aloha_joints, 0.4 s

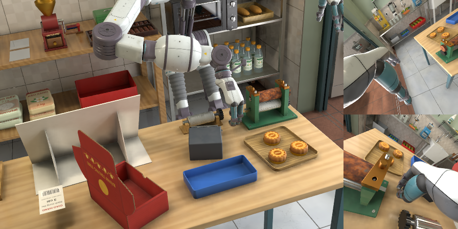R joints 95 41 -95 111 33 -76 89, 703 -93 47, 0 0 -100, 99 -14 0, 4, tips 21 45 153, 30 69 155, 6 72 155. L joints 21 73 18 132 65 -83 36, 546 422 300, 0 0 -100, -100 0 0, 119, tips 21 14 152, 30 -130 154, 6 -130 154. Torso joints 480. Base. Camera 2026 -712 959, -83 23 -51, 31 95 -9
[0.362, 1.277, 0.306, 2.311, 1.131, -1.442, 0.626, 1.00, 0.021, 0.014, 0.152, 0.030, -0.130, 0.154, 0.006, -0.130, 0.154, 1.658, 0.718, -1.663, 1.942, 0.581, -1.326, 1.553, 0.04, 0.021, 0.045, 0.153, 0.030, 0.069, 0.155, 0.006, 0.072, 0.155, 0.480, 0.000, 0.000, 0.000]

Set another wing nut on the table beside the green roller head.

[0.360, 1.276, 0.303, 2.309, 1.129, -1.440, 0.626, 1.00, 0.021, 0.014, 0.152, 0.030, -0.130, 0.154, 0.006, -0.130, 0.154, 1.623, 0.706, -1.674, 1.915, 0.539, -1.307, 1.579, 0.00, 0.022, 0.052, 0.151, 0.030, 0.065, 0.153, 0.006, 0.067, 0.152, 0.481, 0.000, 0.000, 0.000]
